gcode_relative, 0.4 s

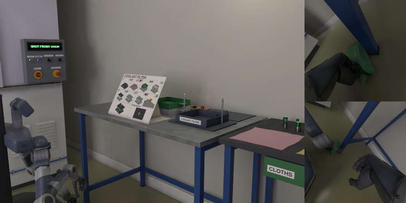R 334 -178 323, 0 0 -100, 87 50 0, 31, tips 15 23 125, 21 70 125, 4 70 125, -12 70 122, -28 72 109. L 422 93 30, 0 0 -100, -81 -59 0, 0, tips 17 -38 123, 21 -51 126, 4 -46 125, -12 -47 122, -27 -49 109. Base. Camera -542 -1869 1270, 68 72 -17, 72 -69 -1

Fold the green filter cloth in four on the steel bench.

T1 G91 G1 X0.0 Y0.0 Z0.0 A0.0 B0.0 C0.0 S31.5
T2 G91 G1 X-7.4 Y14.5 Z36.0 A0.0 B-0.2 C-6.9 S0.0
